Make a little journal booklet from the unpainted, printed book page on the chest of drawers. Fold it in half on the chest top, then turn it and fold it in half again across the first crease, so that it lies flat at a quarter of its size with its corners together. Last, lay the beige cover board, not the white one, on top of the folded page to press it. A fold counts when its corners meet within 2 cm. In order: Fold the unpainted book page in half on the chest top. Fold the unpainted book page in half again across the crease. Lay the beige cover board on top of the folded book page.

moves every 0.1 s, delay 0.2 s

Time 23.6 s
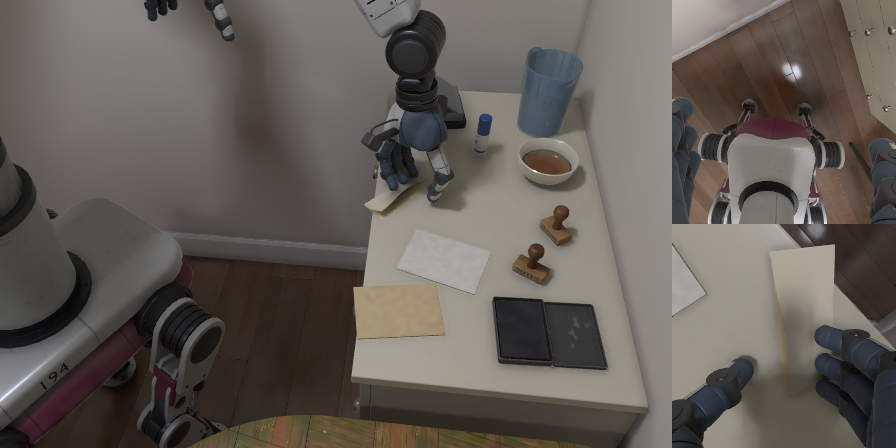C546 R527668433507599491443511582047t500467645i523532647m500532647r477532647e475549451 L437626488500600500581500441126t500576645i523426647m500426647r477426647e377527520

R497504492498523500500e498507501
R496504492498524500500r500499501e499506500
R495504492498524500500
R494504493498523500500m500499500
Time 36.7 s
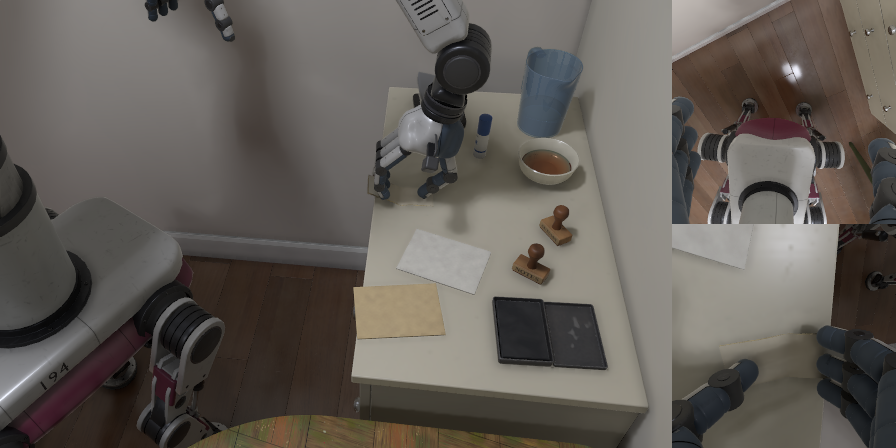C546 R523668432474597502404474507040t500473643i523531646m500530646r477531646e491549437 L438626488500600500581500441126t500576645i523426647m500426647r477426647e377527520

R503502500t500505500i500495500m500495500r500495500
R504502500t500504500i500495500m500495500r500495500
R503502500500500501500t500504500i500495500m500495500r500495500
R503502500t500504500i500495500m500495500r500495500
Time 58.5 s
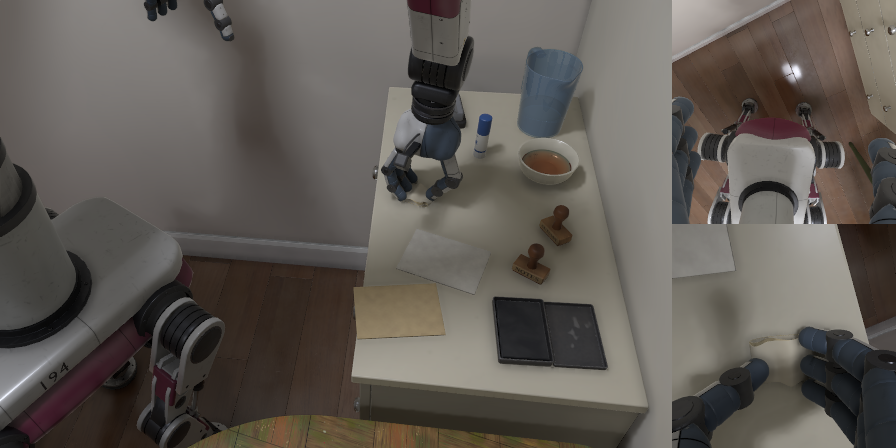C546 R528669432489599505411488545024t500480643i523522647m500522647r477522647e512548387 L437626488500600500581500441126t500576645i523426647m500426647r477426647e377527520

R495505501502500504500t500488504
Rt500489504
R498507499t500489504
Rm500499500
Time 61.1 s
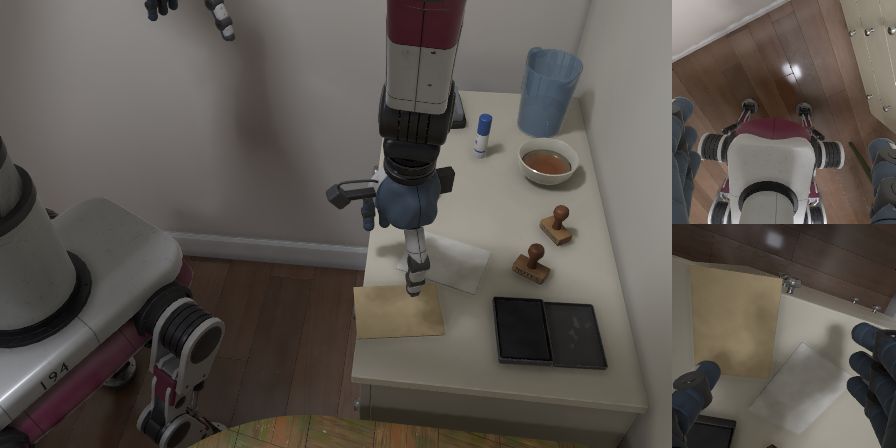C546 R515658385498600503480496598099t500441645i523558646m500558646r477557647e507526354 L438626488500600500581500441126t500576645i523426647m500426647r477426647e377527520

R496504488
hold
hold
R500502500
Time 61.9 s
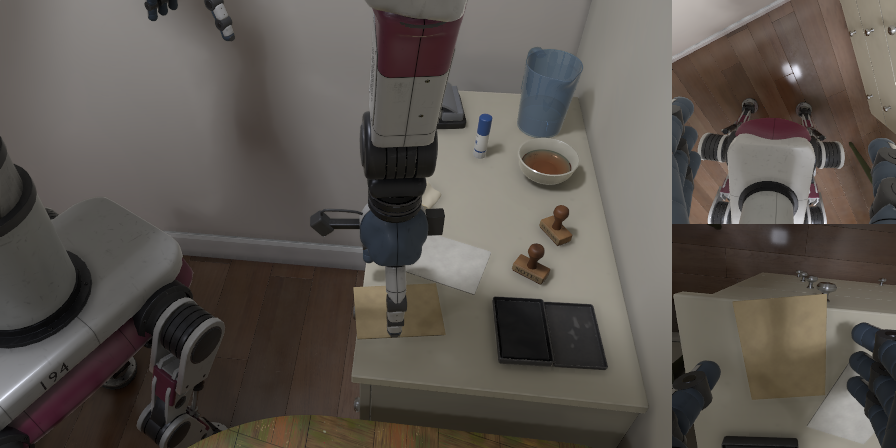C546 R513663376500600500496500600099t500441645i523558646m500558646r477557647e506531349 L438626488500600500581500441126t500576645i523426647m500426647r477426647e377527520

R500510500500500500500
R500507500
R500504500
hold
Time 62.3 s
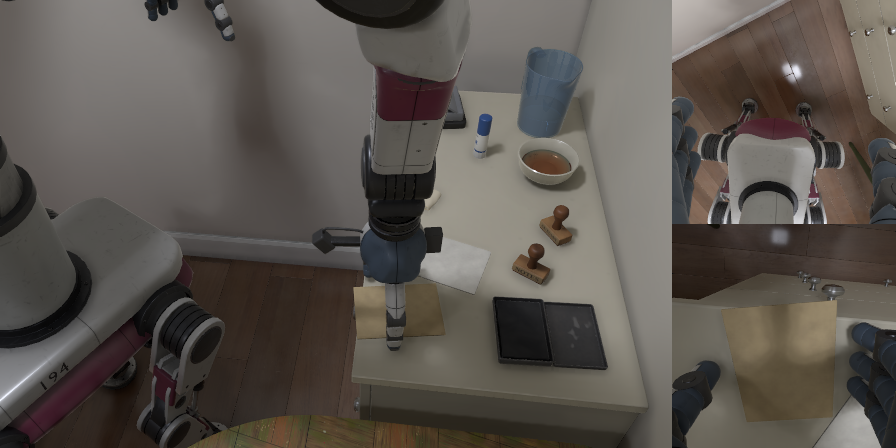C546 R513669376500600500496500600099t500441645i523558646m500558646r477557647e506538346 L438626488500600500581500441126t500576645i523426647m500426647r477426647e377527520

hold
Rt500511500i500491500m500491500r500491500
Rt500513500i500487500m500487500r500487500
Rt500504500i500499500m500499500r500499500
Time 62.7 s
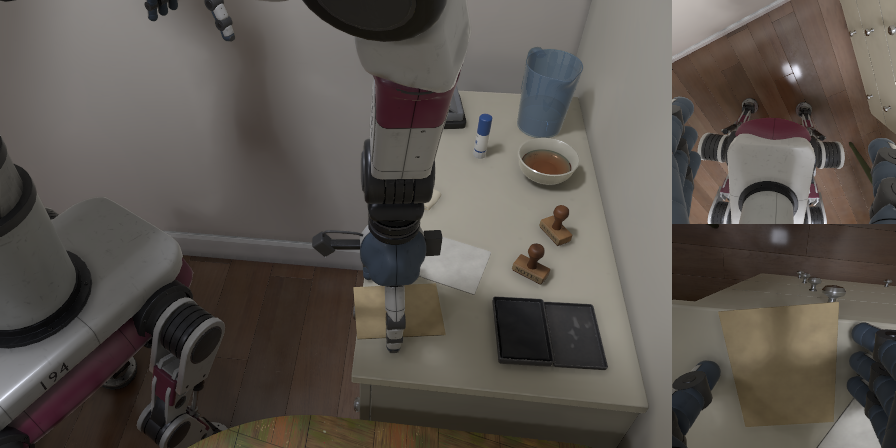C546 R513669376500600500496500600096t500443645i523556646m500556646r477556646e506538346 L438626488500600500581500441126t500576645i523426647m500426647r477426647e377527520

Rt500502500i500501500m500501500r500501500
Rt500501500i500501500m500501500r500501500
hold
R500501500t500503500i500499500m500499500r500499500
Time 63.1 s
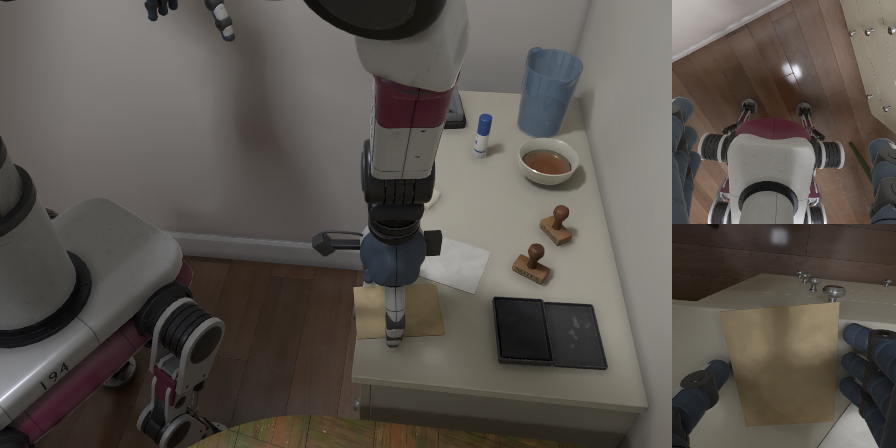C546 R513669376500600500496500600085t500449645i523551646m500552646r477551646e506538346 L438626488500600500581500441126t500576645i523426647m500426647r477426647e377527520

Rt500503500i500498500m500498500r500498500
Rt500503500
hold
R500500500500500500500
Ri500498500
Rm500498500r500498500
hold
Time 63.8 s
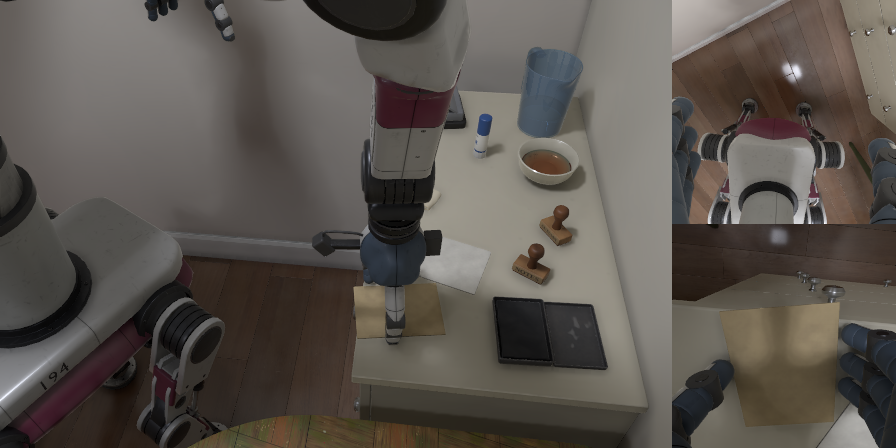C546 R513669376500600500496500600079t500452645i523549646m500549646r477549646e506538346 L438626488500600500581500441126t500576645i523426647m500426647r477426647e377527520

Rt500502500i500498500
Rm500498500r500498500
R500501500t500501500i500496500m500496500r500496500
R500502499i500498500m500497500r500497500
Rt500501500i500497500
R498501496500498500500t500502500m500498501r500498501
R494501490499492500500
R491501483499486500500m500497500r500497500
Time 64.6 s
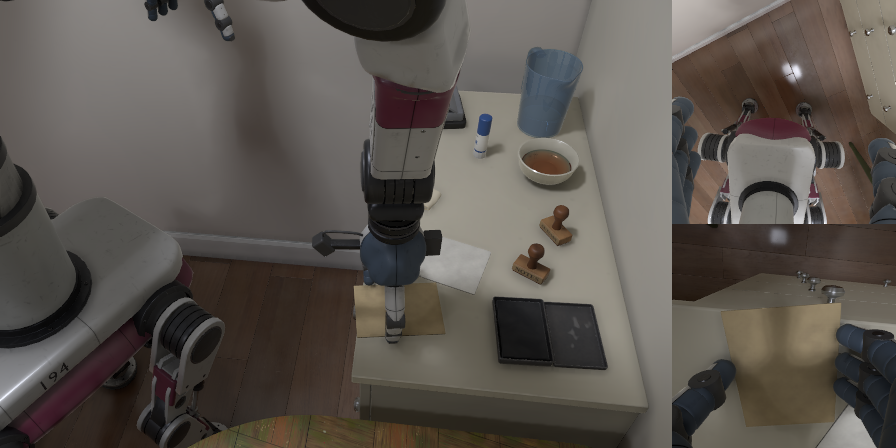C546 R513669376500600501496499600075t500454645i523546646m500547646r477546646e506538346 L438626488500600500581500441126t500576645i523426647m500426647r477426647e377527520

R489501480500483501500t500502500i500498500
R489501479500482501500t500502500r500497500
R489501480499482500500m500498500
R488501480499482500500r500499500
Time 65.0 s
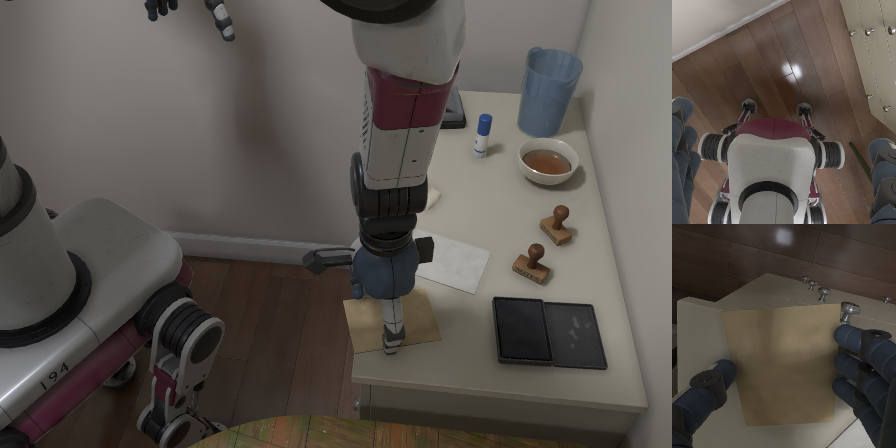C546 R509669370500600501476499597073t500455645i523545646m500545646r477545646e506535347 L438626488500600500581500441126t500576645i523426647m500426647r477426647e377527520

R488501480499483500500t500501500
R490501482499485500500
R494501489500491500500t500501500m500499500
Rt500499500
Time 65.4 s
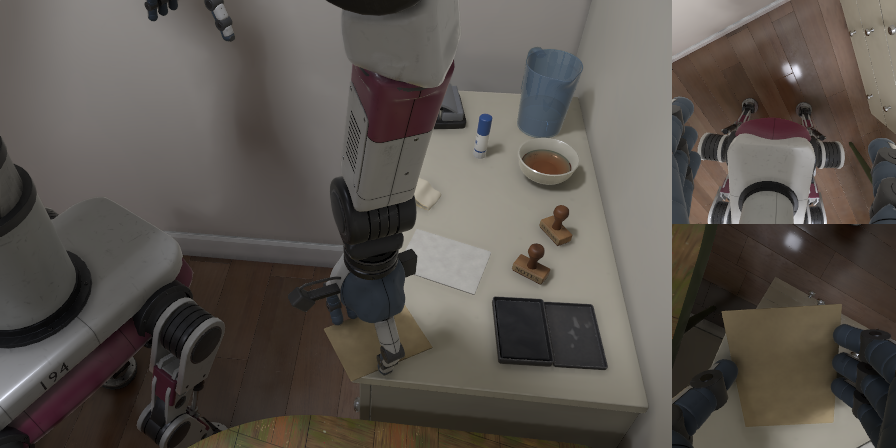C546 R505669362500600500452500588072t500455645i523545646m500545646r477544646e505533345 L438626488500600500581500441126t500576645i523426647m500426647r477426647e377527520

hold
hold
R500499499i500500501r500500501
R499497498t500499500i500501500m500501500r500501500
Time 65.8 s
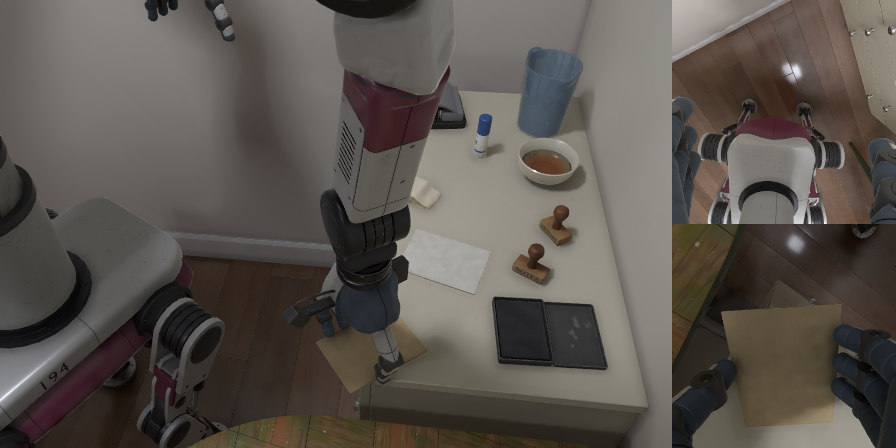C546 R504669360500600501448499585073t500454645i523544646m500545646r477544646e504533344 L438626488500600500581500441126t500576645i523426647m500426647r477426647e377527520

R494497496t500491500i500509500m500509500r500509500
R490498494t500488500i500512500m500512500r500512500
R490502494t500489500
R492505496m500505500
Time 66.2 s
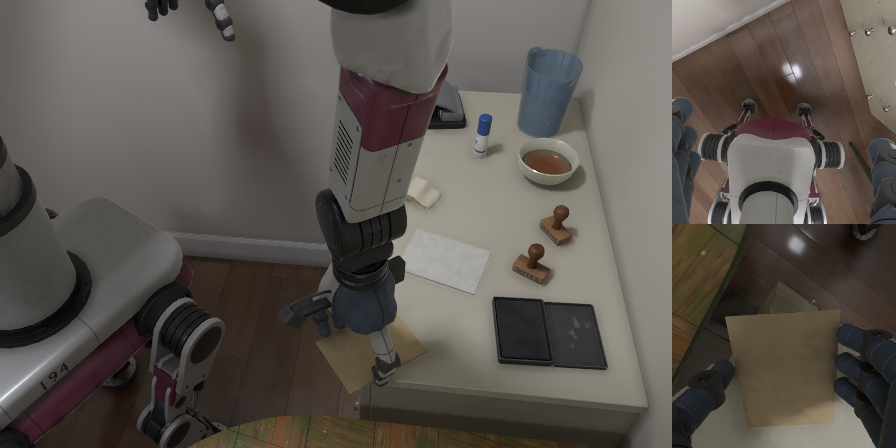C546 R502668359500600500448500585086t500448645i523552647m500552646r477552647e503532342 L438626488500600500581500441126t500576645i523426647m500426647r477426647e377527520

R496508498
R499509499
R500506499
hold
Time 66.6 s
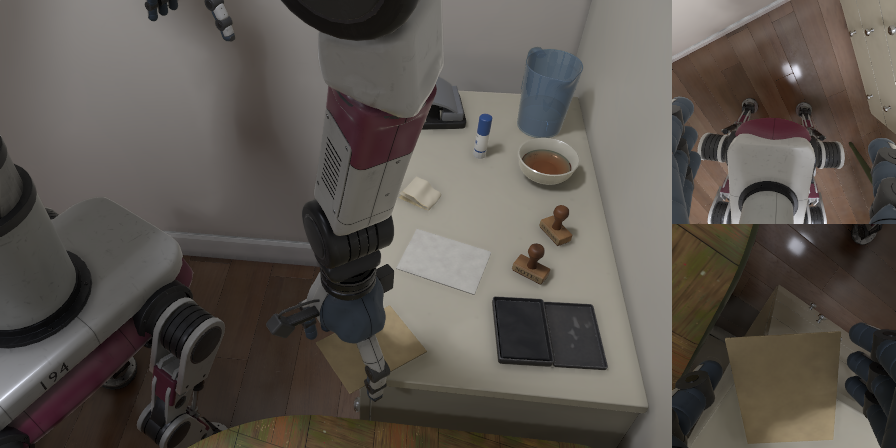C546 R500671358500600500448500585096t500442645i523556647m500556646r477556647e503536340 L438626488500600500581500441126t500576645i523426647m500426647r477426647e377527520

hold
Rt500510500i500491500m500491500r500492500
R500500500t500514500i500488500m500488500r500489500
Rt500512500i500488500m500488500r500489500
Rt500501500i500494500m500499500r500488500
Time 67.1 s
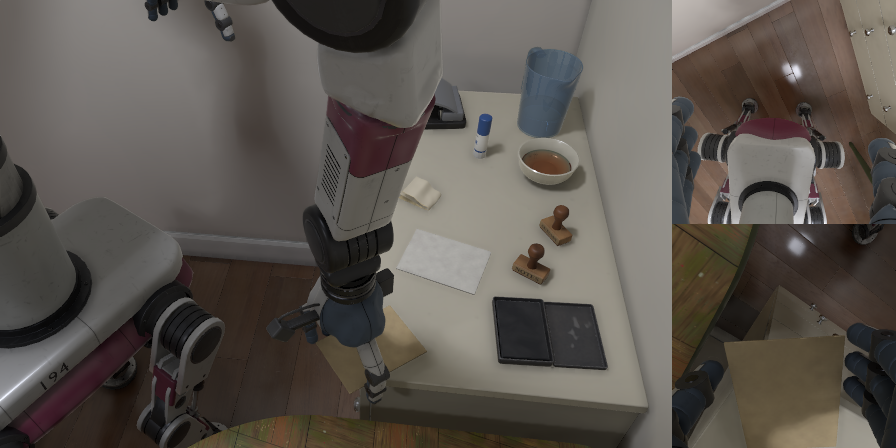C546 R500672357500600500448500585083t500449645i523550647m500550646r477550647e502536339 L438626488500600500581500441126t500576645i523426647m500426647r477426647e377527520

Rt500499500i500499500m500499500r500499500
Rt500505500i500498500m500497500
Rt500511500i500497500m500495500r500499500
hold
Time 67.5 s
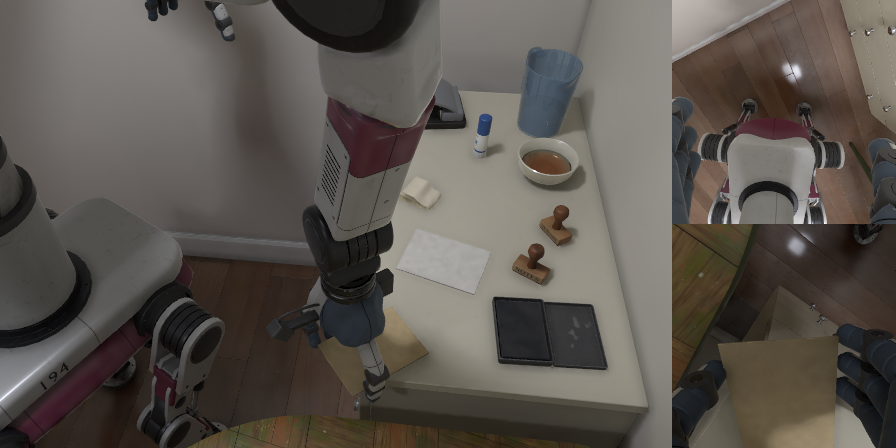C546 R499672357500600500448500585083t500447645i523547647m500548646r477547647e502536339 L438626488500600500581500441126t500576645i523426647m500426647r477426647e377527520

Rt500513500i500493500m500491500r500493500
Ri500492500
hold
hold
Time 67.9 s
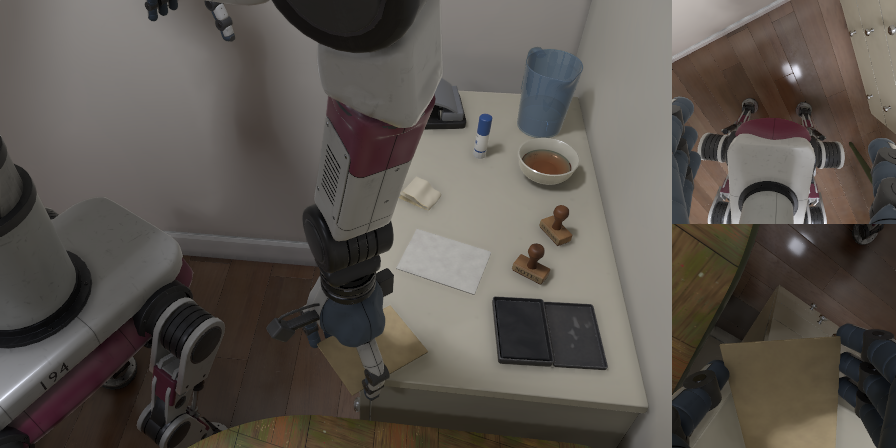C546 R500672357500600500448500585080t500449645i523547646m500546647r477547647e502536339 L438626488500600500581500441126t500576645i523426647m500426647r477426647e377527520

R500486500
R500473500
R500467501
R500468503
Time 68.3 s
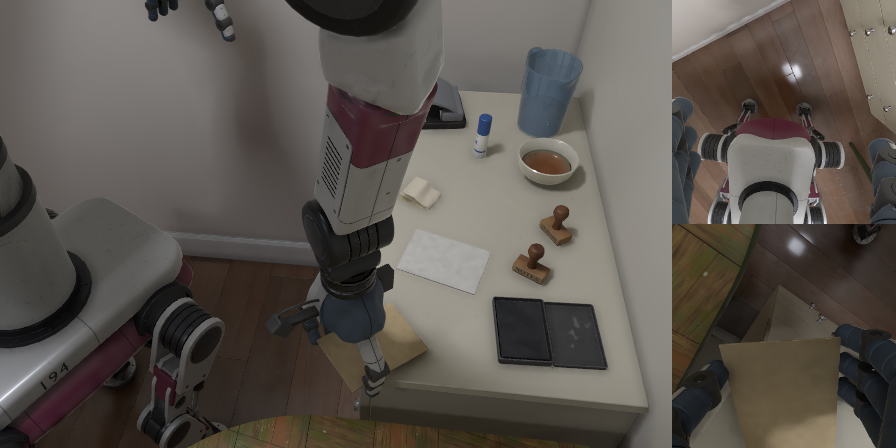C546 R500666357500600500448500585080t500448645i523546647m500546647r477546647e502530341 L438626488500600500581500441126t500576645i523426647m500426647r477426647e377527520

R503474511499503501500
R506482521499506501500
R509491533500509500500
R512496541500511500500
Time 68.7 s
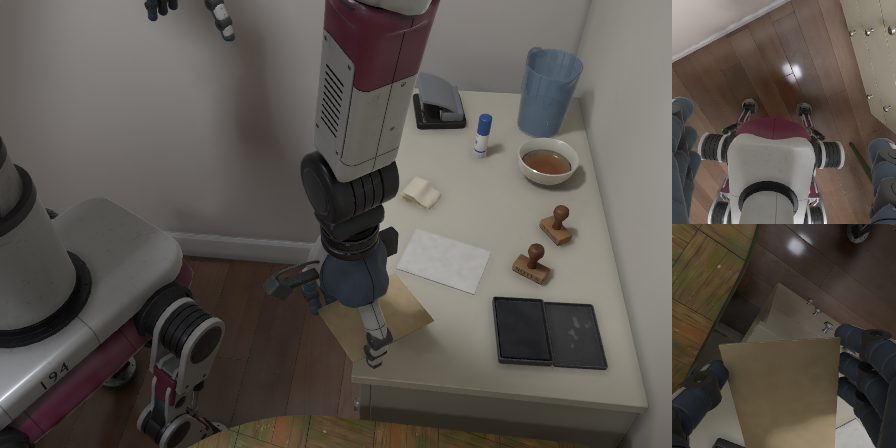C546 R501655362500600500452500587080t500448645i523546647m500546647r477546647e503518350 L438626488500600500581500441126t500576645i523426647m500426647r477426647e377527520

R513499545500512500500
R513500547501512500500
R512500547501512500500
R513499547501512500500
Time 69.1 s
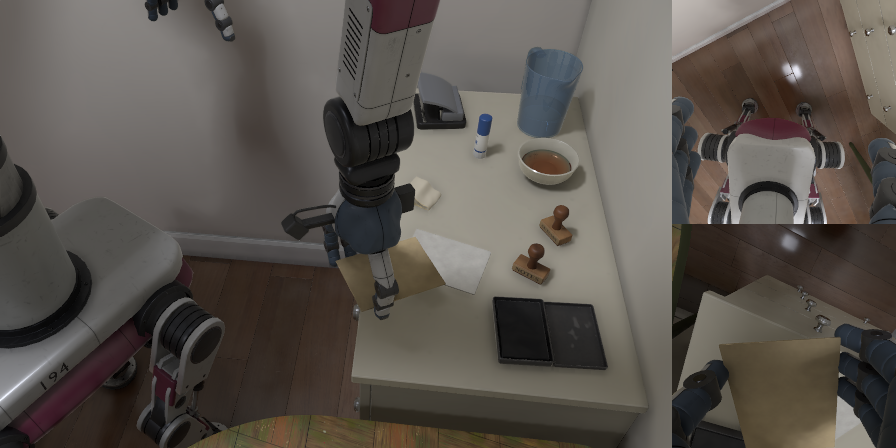C546 R506654380500600499467500594080t500448645i523546647m500546647r477546647e507518363 L438626488500600500581500441126t500576645i523426647m500426647r477426647e377527520

R513499548501513500500
R513500548500513499500e500500544
R513500547500512499500e500505529 Le500502501
R513499546501512500500
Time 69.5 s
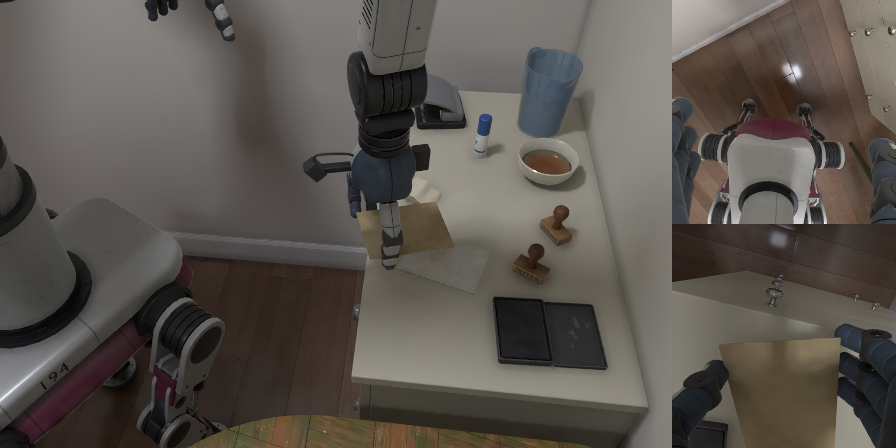C546 R511654401500600499486501599080t500448645i523546647m500546647r477546647e508519383 L438626488500600500581500441126t500576645i523426647m500426647r477426647e377527520

R513498547501512500500
R512500546501513500500
R513500547501513500500
R512500543501512499500
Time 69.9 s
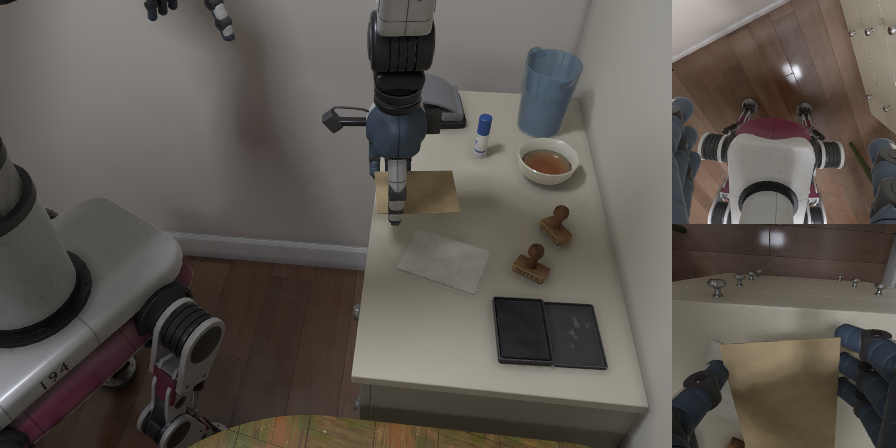C546 R517654421500600500504500600080t500448645i523546647m500546647r477546647e509523391 L438626488500600500581500441126t500576645i523426647m500426647r477426647e377527520

R507499527501507499500
R503499510
R501500501500500500500
hold
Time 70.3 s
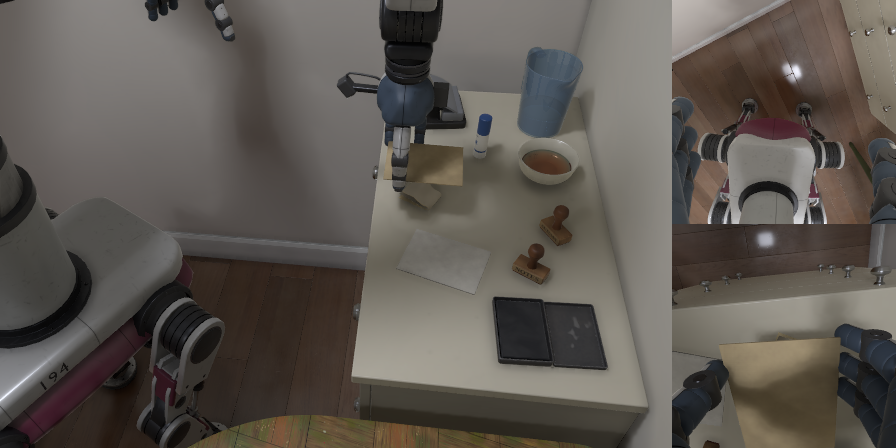C546 R520654433500600500515500599080t500448645i523546647m500546647r477546647e508526397 L438626488500600500581500441126t500576645i523426647m500426647r477426647e377527520

hold
R501509499e502508499
R502518498
R502522498
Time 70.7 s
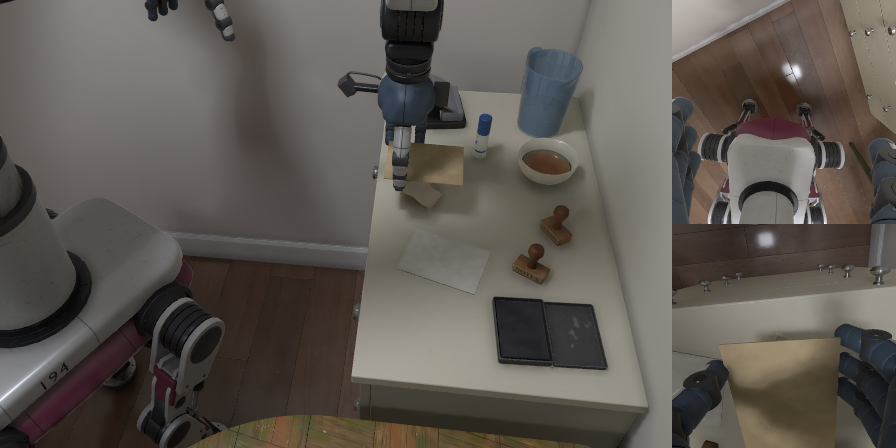C546 R520655433500600500515500599080t500448645i523546647m500546647r477546647e509527397 L438626488500600500581500441126t500576645i523426647m500426647r477426647e377527520

R501521499
R500520500
R499518501
R499515501
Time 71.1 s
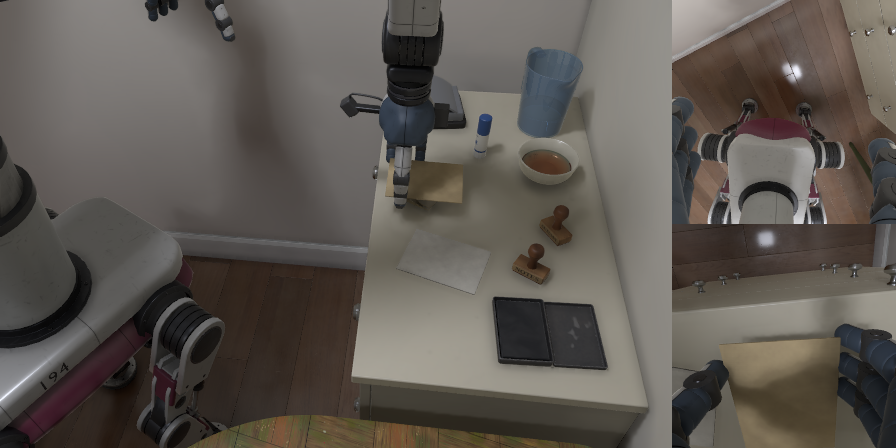C546 R521664432500600500515500599080t500448645i523546647m500546647r477546647e510535400 L438626488500600500581500441126t500576645i523426647m500426647r477426647e377527520

R498511501
R498506501
hold
hold
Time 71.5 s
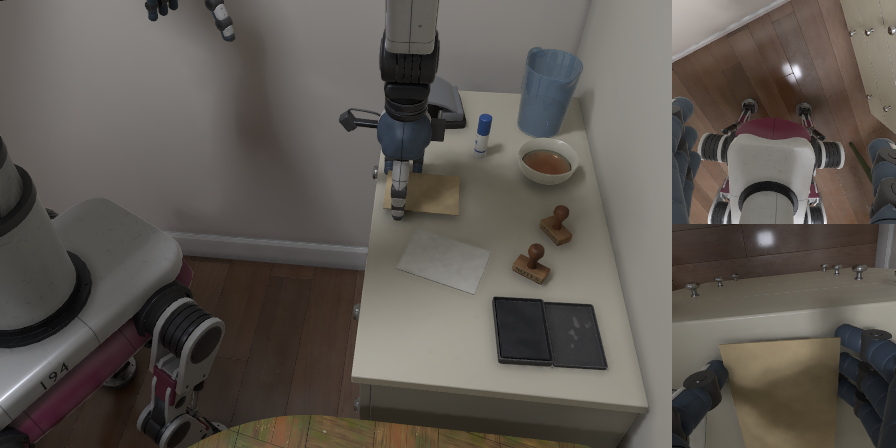C546 R520669433500600500515500599080t500448645i523546646m500546647r477546647e509538402 L438626488500600500581500441126t500576645i523426647m500426647r477426647e377527520

hold
Rt500506500i500497500m500497500r500498500
Rt500501500i500499500m500499500r500499500
R500501500t500499500i500502500m500502500r500502500
Rt500498500i500503500m500503500r500503500
Rt500497500i500504500m500504500r500504500
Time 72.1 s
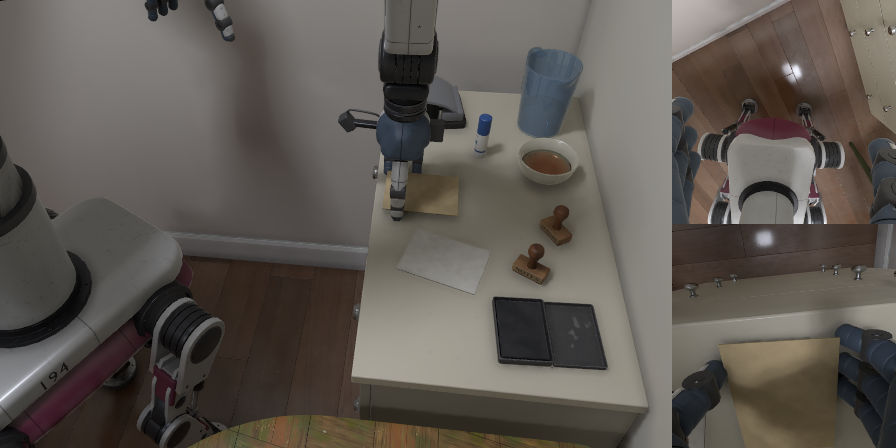C546 R520669433500600500515500599082t500446645i523546646m500546646r477547647e509538402 L438626488500600500581500441126t500576645i523426647m500426647r477426647e377527520

Rt500493500i500510500m500510500r500509500
Rt500495500i500511500m500510500r500509500
Rt500498500i500510500m500509500r500509500
hold
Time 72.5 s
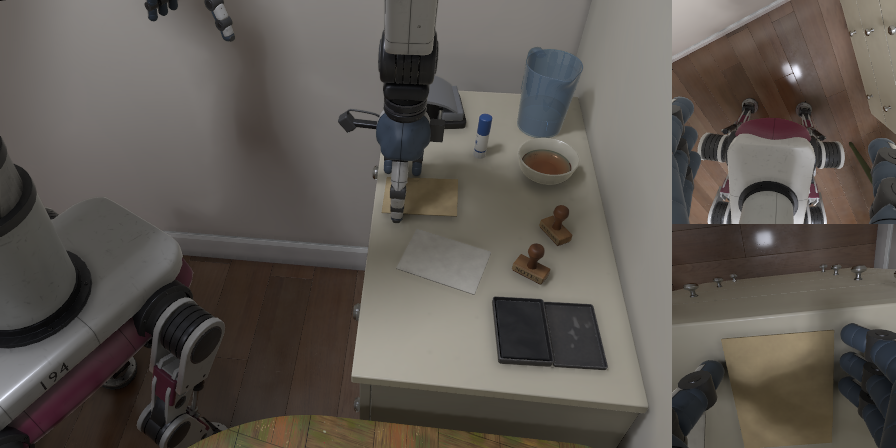C546 R520669433500600500515500599095t500442645i523554647m500555647r477554647e509538402 L438626488500600500581500441126t500576645i523426647m500426647r477426647e377527520

Rt500501500i500502500m500501500
Ri500498500m500498500
Ri500497500m500497500
Ri500497500m500497500r500500499
Ri500497500m500497500r500498500
R500495500r500497500
R500486500
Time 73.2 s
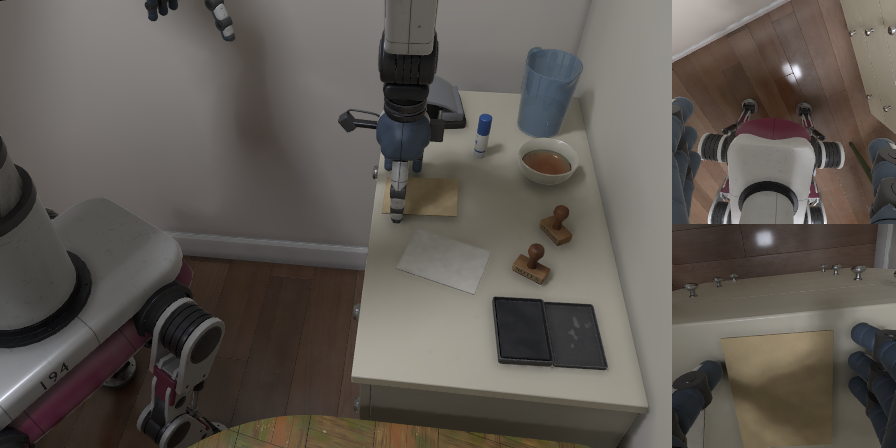C546 R520669433500600500515500599096t500443645i523557646m500556646r477558646e509539402 L438626488500600500581500441126t500576645i523426647m500426647r477426647e377527520

R500478500
R500475500m500501500e500480488
R499470501
R497463501
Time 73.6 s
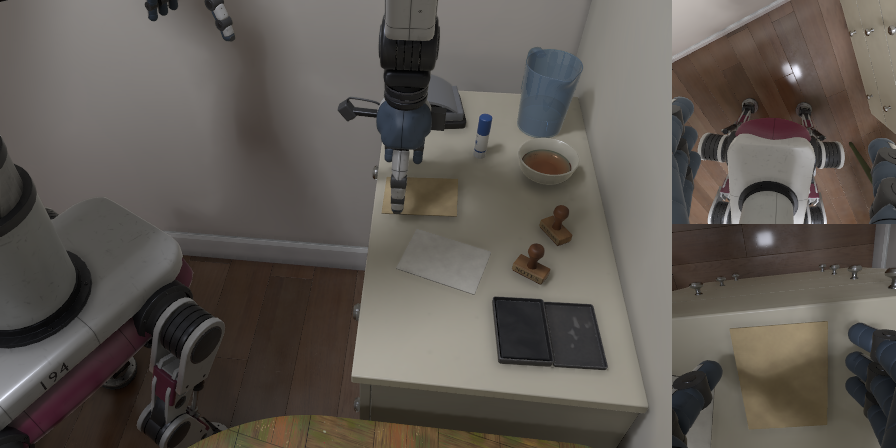C546 R520661433500600500515500599095t500442645i523555646m500555647r477556646e509532399 L438626488500600500581500441126t500576645i523426647m500426647r477426647e377527520

R495457501
R494455501
R495465500e495477483
R498483500e498489488
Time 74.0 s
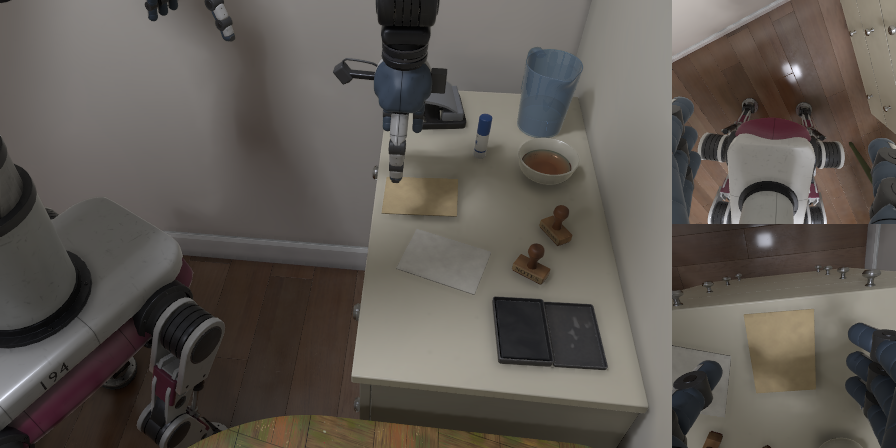C546 R518644433500600500515500599095t500442645i523555646m500556647r477556646e507518393 L438626488500600500581500441126t500576645i523426647m500426647r477426647e377527520

Re500498496
hold
hold
R499500500
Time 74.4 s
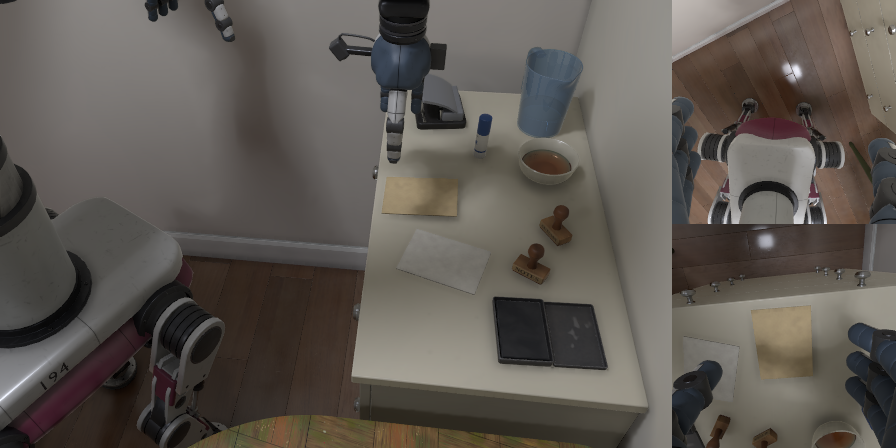C546 R518639433500600500515500599095t500442645i523555646m500556647r477556646e506515390 L438626488500600500581500441126t500576645i523426647m500426647r477426647e377527520

hold
hold
hold
hold
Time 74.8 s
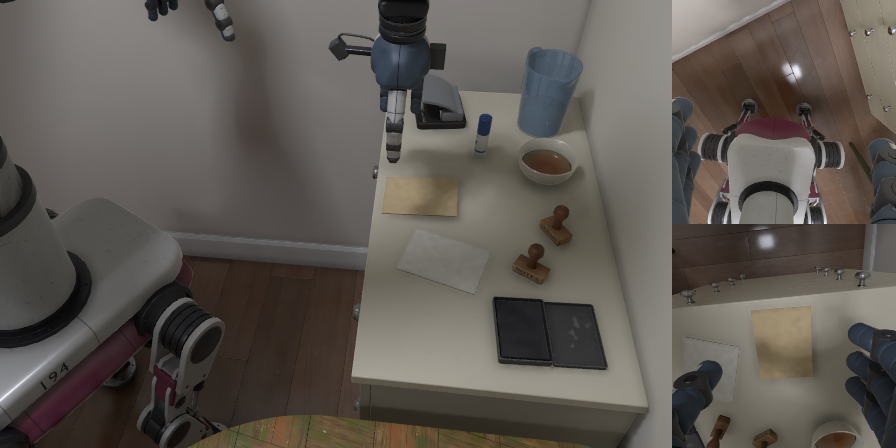C546 R517639433500600500515500599095t500442645i523555646m500556647r477556646e506515391 L438626488500600500581500441126t500576645i523426647m500426647r477426647e377527520

hold
hold
hold
hold
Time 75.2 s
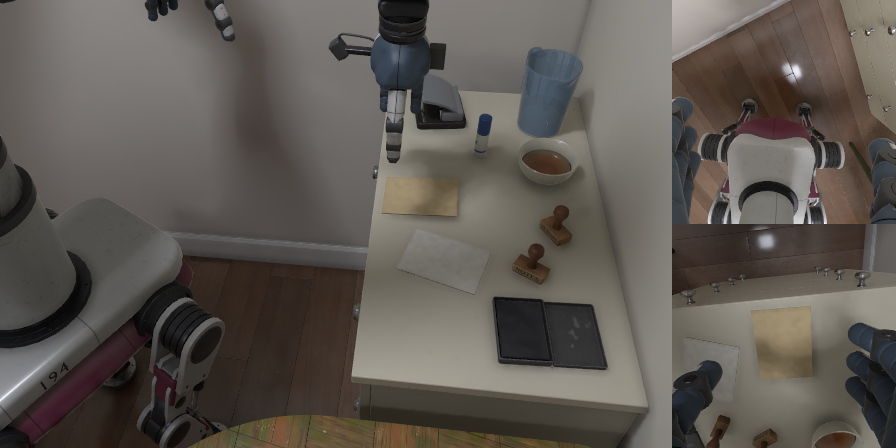C546 R517639433500600500515500599095t500442645i523555646m500556647r477556646e506515391 L438626488500600500581500441126t500576645i523426647m500426647r477426647e377527520

hold
hold
hold
hold
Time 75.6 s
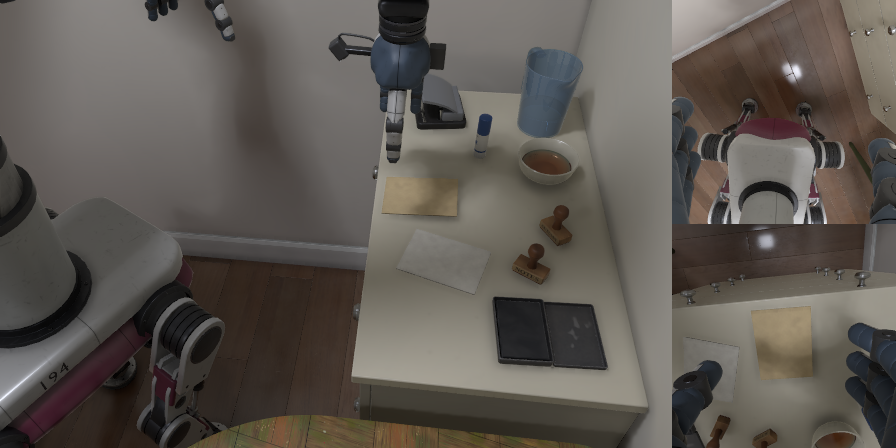C546 R517639433500600500515500599095t500442645i523555646m500556647r477556646e506515391 L438626488500600500581500441126t500576645i523426647m500426647r477426647e377527520

done
